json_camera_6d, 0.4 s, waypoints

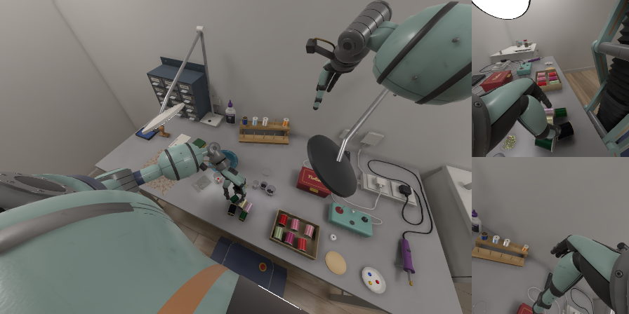R 268 -196 509, 0 62 78, 42 -71 56, 96, tips 15 -12 123, 21 106 124, 4 106 125, -13 107 122. L -6 171 650, -4 92 39, -96 -15 25, 25, tips 15 -19 124, 15 -75 125, 6 -44 74, -10 -40 66. Camera 700, -1 -62 -78
{"right": {"position": [0.268, -0.196, 0.509], "rotation": [-0.909, -0.324, 0.262, 0.416, -0.714, 0.563], "gripper": 0.096, "thumb": [0.015, -0.012, 0.123], "index": [0.021, 0.106, 0.124], "middle": [0.004, 0.106, 0.125], "ring": [-0.013, 0.107, 0.122]}, "left": {"position": [-0.006, 0.171, 0.650], "rotation": [-0.288, 0.364, -0.886, -0.957, -0.147, 0.250], "gripper": 0.025, "thumb": [0.015, -0.019, 0.124], "index": [0.015, -0.075, 0.125], "middle": [0.006, -0.044, 0.074], "ring": [-0.010, -0.040, 0.066]}}

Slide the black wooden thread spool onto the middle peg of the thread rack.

{"right": {"position": [0.268, -0.198, 0.507], "rotation": [-0.909, -0.324, 0.262, 0.417, -0.714, 0.563], "gripper": 0.096, "thumb": [0.015, -0.012, 0.123], "index": [0.021, 0.106, 0.124], "middle": [0.004, 0.106, 0.125], "ring": [-0.013, 0.107, 0.122]}, "left": {"position": [-0.011, 0.172, 0.662], "rotation": [-0.296, 0.365, -0.883, -0.954, -0.156, 0.256], "gripper": 0.025, "thumb": [0.014, -0.018, 0.124], "index": [0.015, -0.075, 0.125], "middle": [0.006, -0.044, 0.074], "ring": [-0.010, -0.040, 0.067]}}
